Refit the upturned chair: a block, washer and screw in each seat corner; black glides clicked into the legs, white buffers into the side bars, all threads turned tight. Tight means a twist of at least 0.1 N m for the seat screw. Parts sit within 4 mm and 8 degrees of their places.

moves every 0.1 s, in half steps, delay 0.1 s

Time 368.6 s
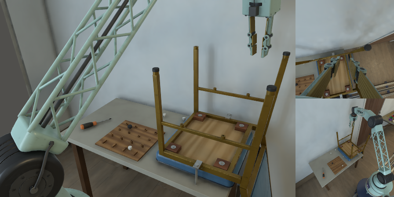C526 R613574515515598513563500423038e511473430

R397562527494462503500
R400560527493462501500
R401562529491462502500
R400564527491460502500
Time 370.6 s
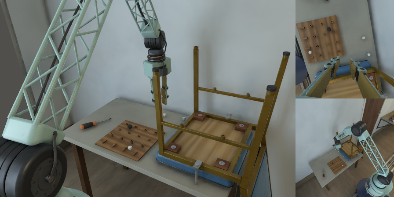C526 R504647545505600503578495562038e469476466

R403568527498462504500
R401568529498462504500
R404566529498464504500
R404566529498464504500
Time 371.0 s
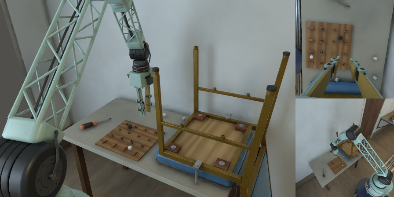C526 R482662550503600501557498582038e460484477

R408564527498466504500
R417558525500470506500
R438544519501480504500
R460528513503488503500
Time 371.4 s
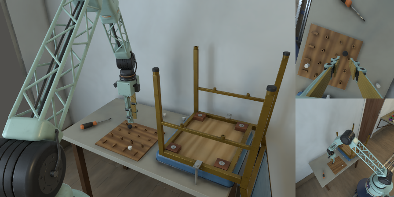C526 R463675556501600499535501594038e449494488

R480512508503494503500
hold
hold
hold
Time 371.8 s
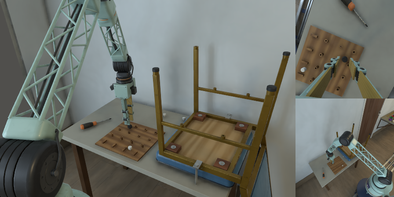C526 R459678557500600500532500595038e446497491

R501512499
R501526499
R500536500
R500532500
